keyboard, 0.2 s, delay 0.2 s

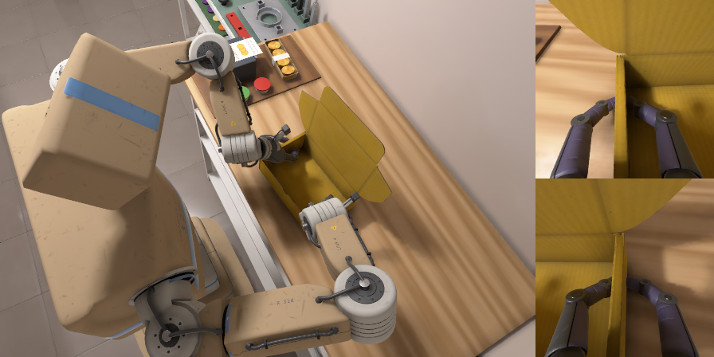R 268 915 356, 49 77 41, 56 8 -82, 3, tips 0 -12 143, 0 7 141. L 132 911 553, 63 65 43, 56 -1 -83, 4, tips 0 8 146, 0 -13 146. Base. Camera 936, 5 90 44, 100 -6 0

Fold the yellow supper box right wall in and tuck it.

R> x3 L> x4
